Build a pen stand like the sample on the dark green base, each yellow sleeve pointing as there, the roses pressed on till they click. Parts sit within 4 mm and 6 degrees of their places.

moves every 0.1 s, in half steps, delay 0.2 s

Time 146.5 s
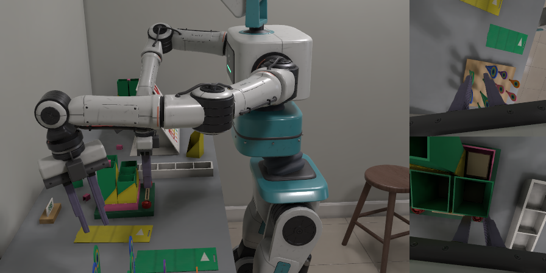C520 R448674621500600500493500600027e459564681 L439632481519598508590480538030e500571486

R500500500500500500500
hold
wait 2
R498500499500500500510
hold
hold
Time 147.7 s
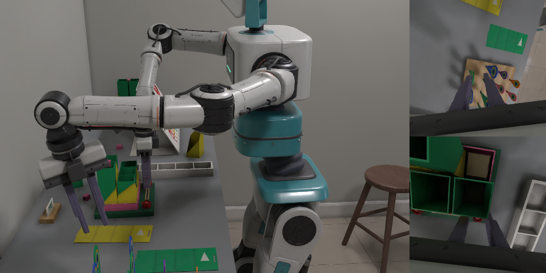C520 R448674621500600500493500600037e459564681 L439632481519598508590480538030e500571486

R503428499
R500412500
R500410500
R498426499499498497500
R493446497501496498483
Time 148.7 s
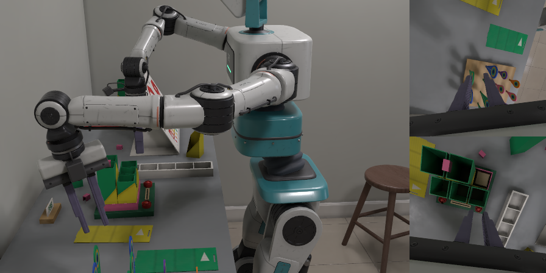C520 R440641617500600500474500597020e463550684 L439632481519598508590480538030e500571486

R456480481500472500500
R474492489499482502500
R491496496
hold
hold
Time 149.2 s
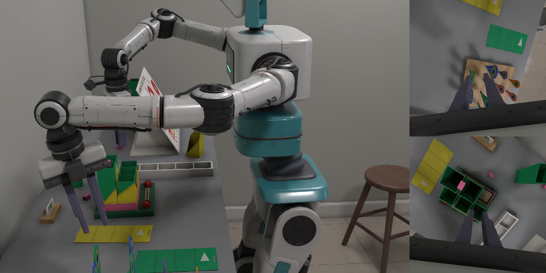C520 R431636612500600500453500588020e461552679 L439632481519598508590480538030e500571486

hold
B497500495
B491500484
B483500470
L501498503 B474501456
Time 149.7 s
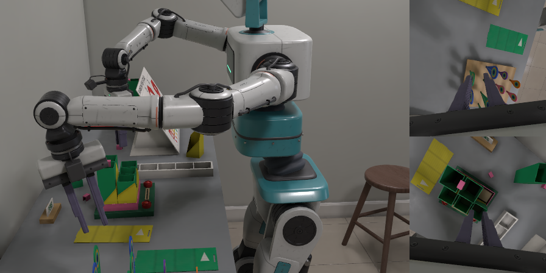C520 R432636615500600500455500589020e464551681 L437633483519598508591479536030e499571487

R501500503 L500498504 B468502445
B463502436
R502500501 L499500502 B460502431
B458503428
R502498501 B459503428
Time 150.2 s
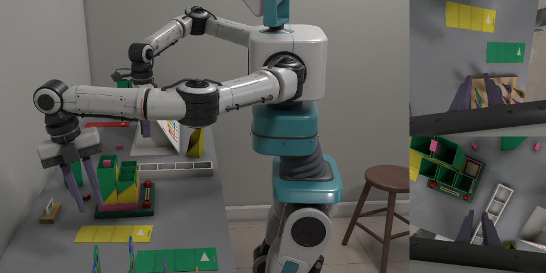C520 R453636640500600500475500597020e499552697 L430633510520598503597479516030e491571500

B461503432
B465502439
B470502448
R498500499 L499500497 B477501459
B484500472
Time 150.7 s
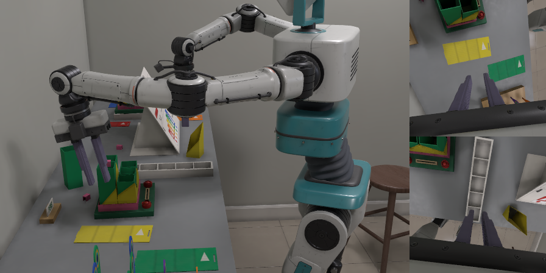C520 R481636660499600500497500600020e535551706 L430632539521598498598479493030e487571515

R496502498 L499502497 B493500486
R496502498501500498500 L499502497 B503500490
B516500479
L497502503 B528499461
R499504506 B538498447
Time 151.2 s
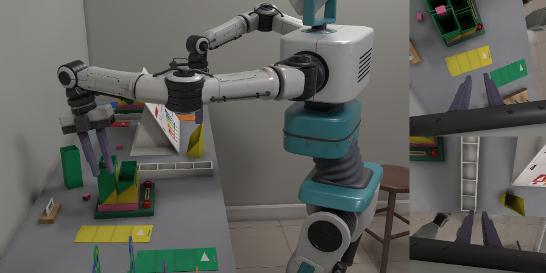C520 R490635668500600500507500600020e551552709 L427632553520598497597480484030e481571524

L499500508 B541498441
B539498443
R501498498 L501500498 B532498453
L502498496500500500500 B521499470
B508500488
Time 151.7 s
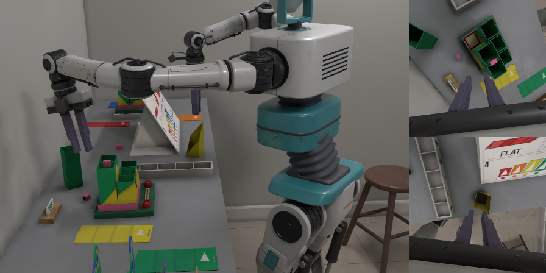C520 R488636700500600500527500596020e556552727 L403633600519598492591479465030e451571561

R501498494 L501498492
hold
hold
L498502504
hold
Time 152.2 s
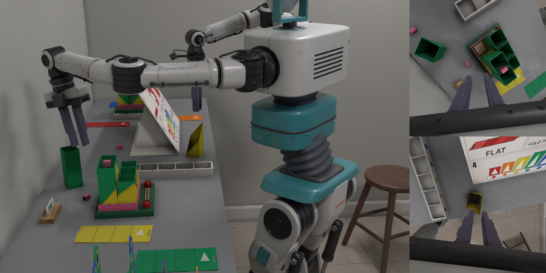C520 R489636703500600500529500596020e557552728 L402632604519598492591479463030e448571564

hold
hold
R500504500 L500502500
R503518503 L499514502
R504536506500502500500 L499530502
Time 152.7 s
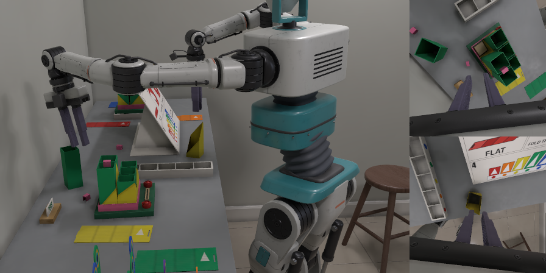C520 R488636703500600500529500596020e557552728 L401633604519598492591479463030e448571564

R505548509500504500500 L500550504
R506554507500504500500 L499568506
R505552504 L499586508500502500500
R501548503 L499596508
R499544502 L499592508
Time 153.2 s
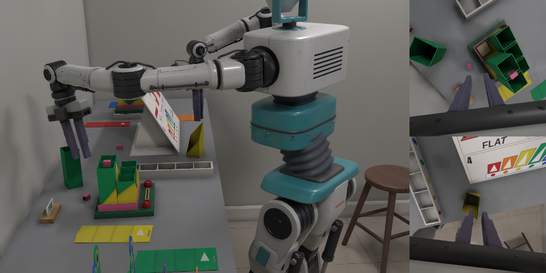C520 R490648704500600500531500595020e556558729 L401648605520598492590479462030e448577566

R498536499500500500480 L499576506
R501520498 L499556506
R500506500 L498538504
L499518502
hold
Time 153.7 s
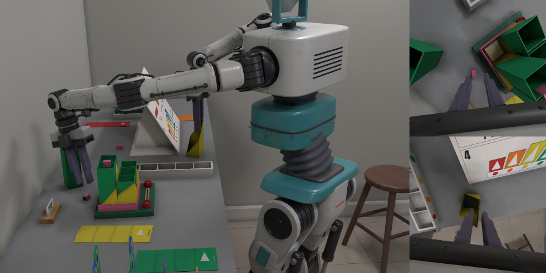C520 R490656704500600500531500595001e555562729 L401667607520598492590479462030e448584571

hold
hold
L500500500
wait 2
R500498500
R500490500
R500478500
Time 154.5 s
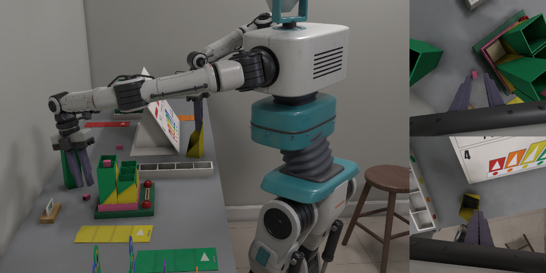C520 R490656704500600500531500595000e555562729 L401667607519598492590479462030e448585571

R500464500
R500452500
R500442500
R501438503500502500500
R505444509500506500500
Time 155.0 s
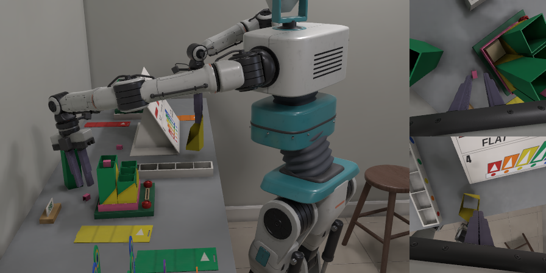C520 R490645705500600500531500595000e557557730 L401667607519598492590479462030e448585571

R513448521500510500500
R519436537500518500500
R525422548498524499500e543458512
R531412559500528500500
R533406565501530498500
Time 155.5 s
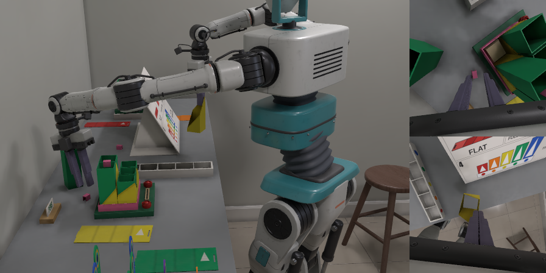C520 R493630710500600500541500591000e562550731 L401667607519598492590479462030e448585571

R534402566501532498500
R534402566501534498500
R534402566500532500500
R533406563500530500500
R529416554501528498500
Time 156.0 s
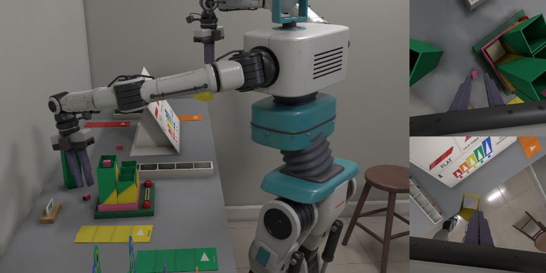C520 R503601730500600500568500573000e578537734 L401667607519598492590479462030e448585571

R524430545501522498500
R516448533501516498500
R510466522500510500500
R504484511500506500500
hold
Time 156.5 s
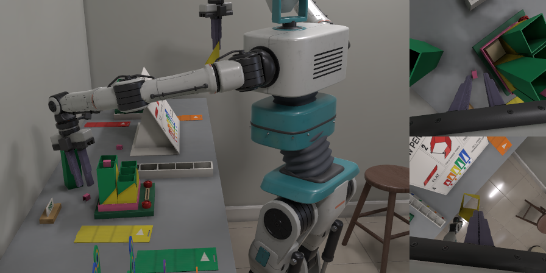C520 R509584741500600499581501559000e581533733 L401667607519598492590479462030e448585571

R500500500
hold
L500502500
L500512500500502500500
L499524502
L500534500500502500500
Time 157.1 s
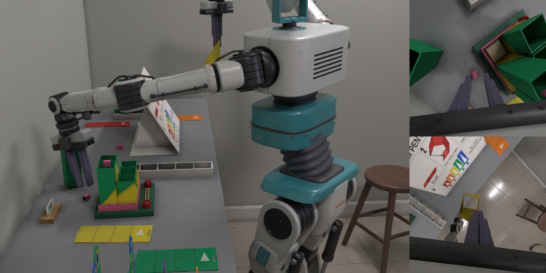C520 R509583741500600500582500558000e581532732 L401668607519598492590479462030e448585571

L502536501500502500500
L500534500
L500528500500500500480
L499516502
hold
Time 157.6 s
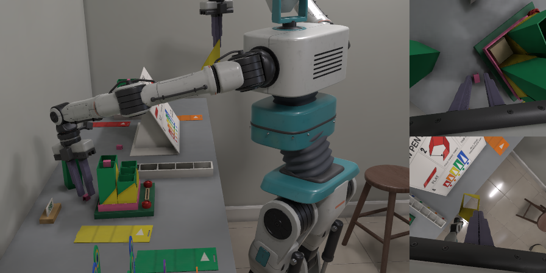C520 R509583741500600500582500558000e581532732 L401677607519598492589479461030e449589574

hold
hold
hold
hold
L500490500
L500476500
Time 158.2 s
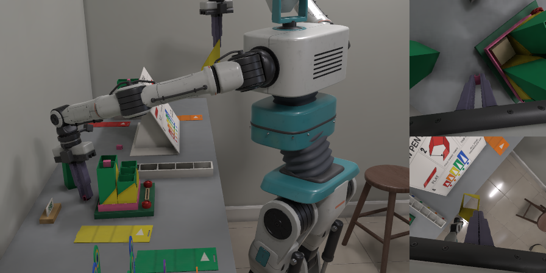C520 R509583741500600500582500558000e581532732 L401678607519598492590479461013e449590575

L500458500
L500442500
L500418500
L500398500
L500388500
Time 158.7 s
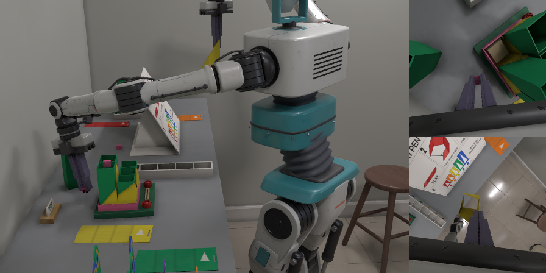C520 R509583741500600500582500558000e581532732 L401667607519598492590479461013e448584570

L503392499500504500500
L517410501501516503500
L533430499503530503500
L555452500504550506500e513476440
L574468502508568508500
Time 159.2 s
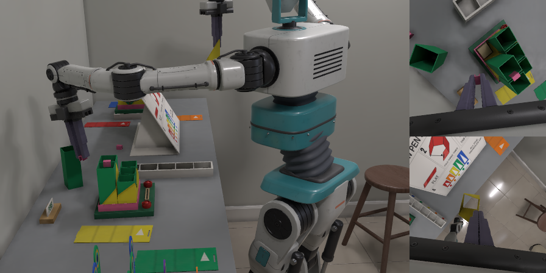C520 R509583741500600499582500558000e581532732 L403640607516598491586482453013e449574562

L587484501511578509500
L589494502512580507500
L583504504514576504500
L575510505513566501500
L557514504509550500500
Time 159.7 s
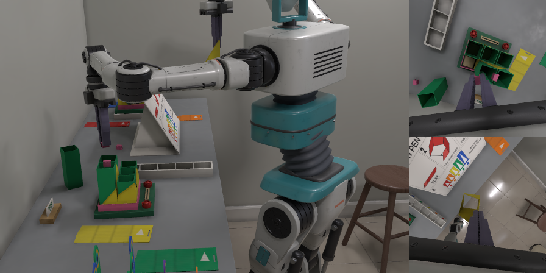C520 R509583741500600499582500558000e581532733 L424633608501600494540494409013e456572543

L538522504505532498500
L518540504503516497500
L504556500
L501556498
L500544500
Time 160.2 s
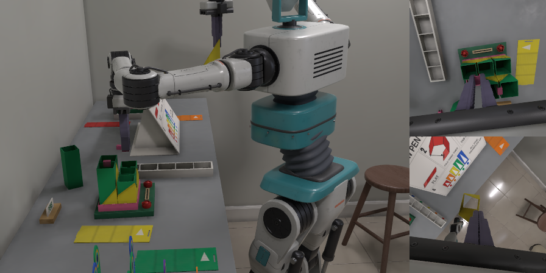C520 R509583741500600499582500558000e581532733 L435641609500600500507500400013e459574538

L500524500
hold
hold
hold
L500504500
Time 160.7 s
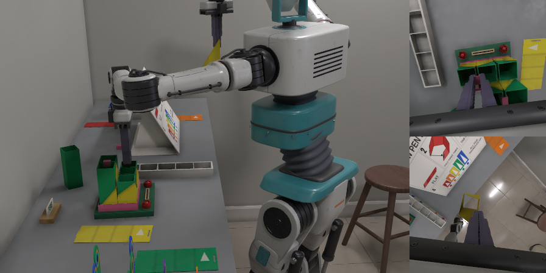C520 R509583741500600500582500558000e581532733 L435648608500600500507500400013e459575538

L500510500501500503500
L500512500
L501510498
L501508498
L500506500
L501504503
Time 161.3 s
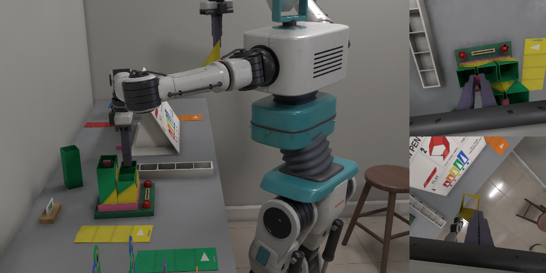C520 R509583741500600500582500558000e581532733 L435651608499600500507500400013e460575537

L500502504
L499502502
L499502497
L501502498
L500504500
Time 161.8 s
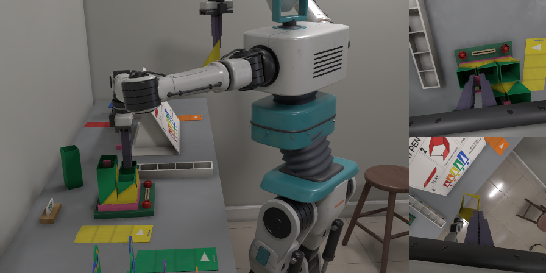C520 R509583741500600500582500558000e581532733 L435652609499600500507500400013e459575537

L499508502
L500512500
L500512500
L500510500
hold
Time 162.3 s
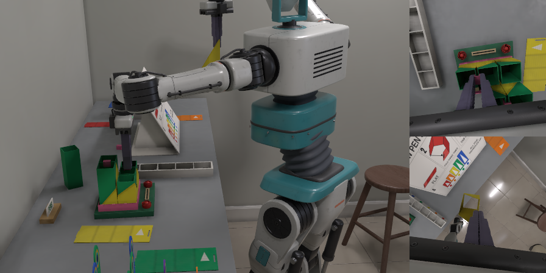C520 R509583741500600500582500558000e581532733 L435654608499600500507500400013e459576538

hold
hold
L500500500500500500511
hold
hold
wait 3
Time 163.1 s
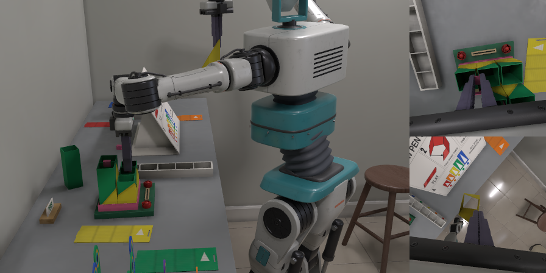C520 R509583741500600500582500558000e581532733 L435655608499600500507500400025e459576538

L500492500
L500474500
L500452500
L500432500
L498428499498498499500
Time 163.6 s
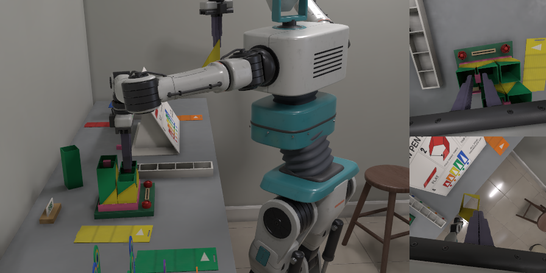C520 R509583741500600500582500558000e581532733 L435649609499600500507500400024e459575537

L495438498498496499500
L480454491500484500496
L457470479500466500500
L431486467500446500500
L413498459501432498500
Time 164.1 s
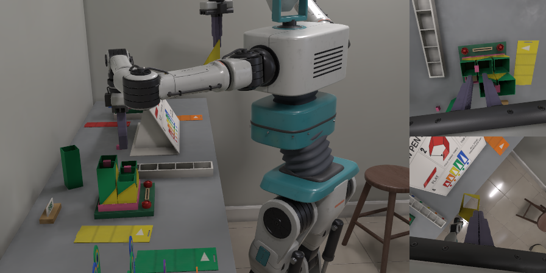C520 R509583741500600500582500558000e581532733 L430634606499600500521500402024e460573537

Re501500498 L400508454500422500500e493496512
L395516451499418502500e486498518
L391526450499416502500e483504528
L391538450499414502500e479508537
L393550450499418502500e475508548
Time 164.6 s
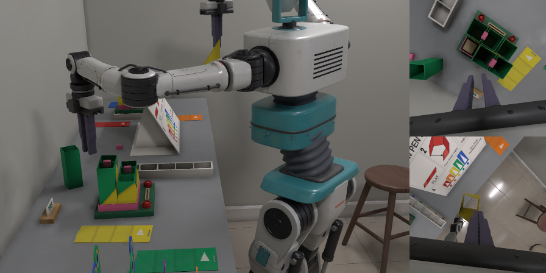C520 R509583741500600500582500558000e581532732 L404637594501600500581499441020e457573541

L398564453499422502500
L418576464498436504500
L445584476498458504500
L469576486498478504500
L485558494498492504500
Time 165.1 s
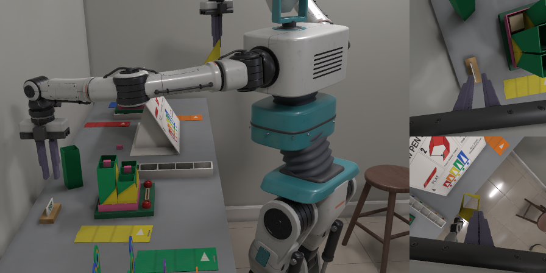C520 R509583741500600500582500558000e581532732 L382652583502600500600498498020e451576554

L494536499
L499516502
hold
hold
hold
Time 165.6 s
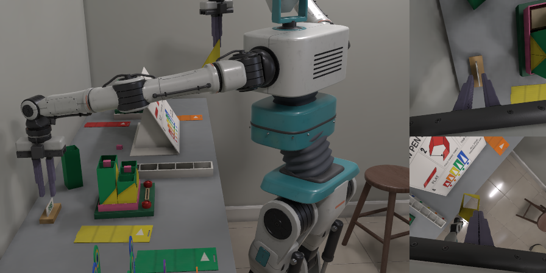C520 R509583741500600500582500558000e581532732 L379663582500600500600500504020e450582560

L499512497
L499526497
L500534500
L500536500
L500534500
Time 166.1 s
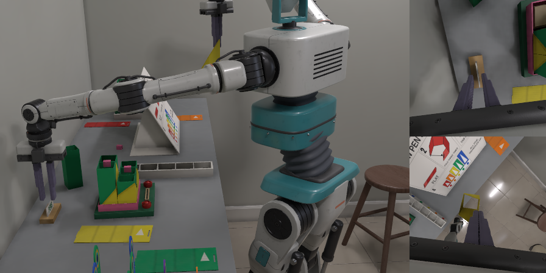C520 R509583741500600500582500558000e581532732 L379668582500600500600500504020e450584562

L500528500502500501480
L500516500
hold
hold
hold
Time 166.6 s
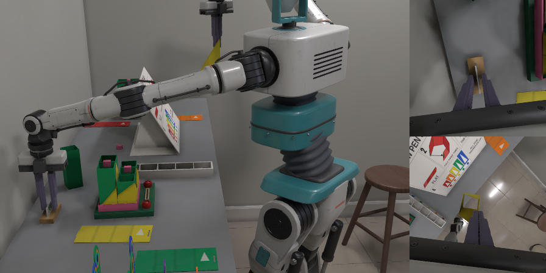C520 R509583741500600500582500558000e581532732 L379674582500600500600500504020e450587564

hold
hold
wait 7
L500498500
L500490500
L500478500
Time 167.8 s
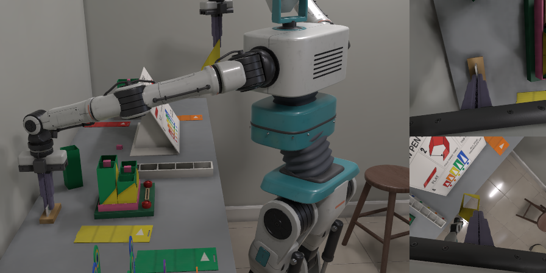C520 R509583741500600500582500558000e581532732 L379674582500600500600500504002e450587564

L500462500
L501446498
L504426502
L510408507
L528398515
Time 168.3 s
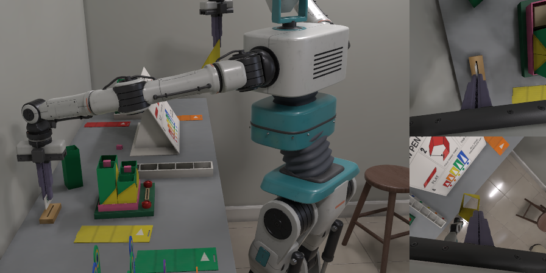C520 R509583741500600500582500558000e581532732 L379664582500600500600500504002e450583560

L551400527
L572414540
L587432550
L598452556
L605466559500500496500
